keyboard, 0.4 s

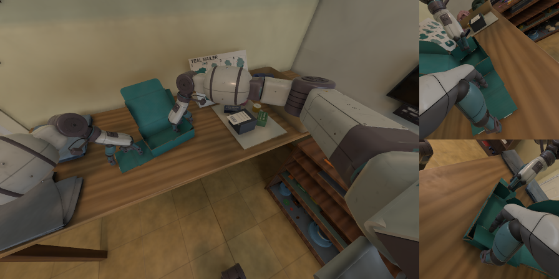R -141 534 562, 13 94 30, -80 28 -53, 37, tips 21 19 153, 21 97 155, 9 55 93. L -395 560 376, -11 99 -8, -82 -14 -56, 68, tips 21 3 153, 22 -118 155, 8 -54 93. Base. Camera 590, 0 76 66, 100 0 0

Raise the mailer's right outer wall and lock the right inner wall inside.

R> a1 f13 s2 k3 q1 j5 x25 thumb 1 18 -3 index 2 -18 -3 middle 0 -1 -5 L> x3
